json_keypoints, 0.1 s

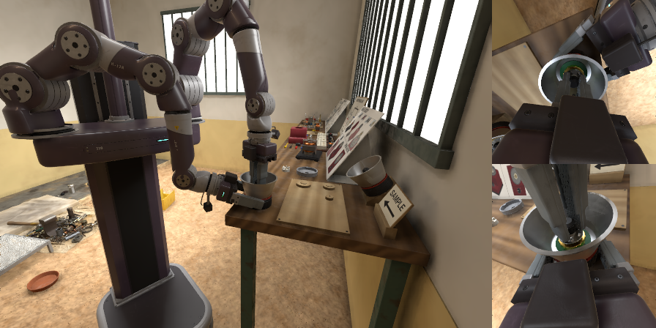R 359 262 22, 54 77 -33, 82 -57 0, 84. L 361 264 73, -1 0 -100, -100 -3 1, 18. Base. Camera 808 -161 332, -73 61 -31, 64 77 0
{"right": {"points": [293.8, 168.8, 62.3, 315.8, 291.3, 22.0, 401.2, 232.0, 22.4]}, "left": {"points": [361.5, 263.8, 193.4, 341.7, 263.3, 73.5, 379.6, 264.3, 73.3]}, "base": [0.0, 0.0, 0.000]}

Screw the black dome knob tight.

{"right": {"points": [294.6, 167.4, 62.4, 311.3, 292.8, 22.0, 405.5, 228.6, 22.3]}, "left": {"points": [362.0, 263.9, 193.4, 334.2, 263.2, 73.6, 388.1, 264.6, 73.2]}, "base": [-0.1, 0.0, 0.000]}
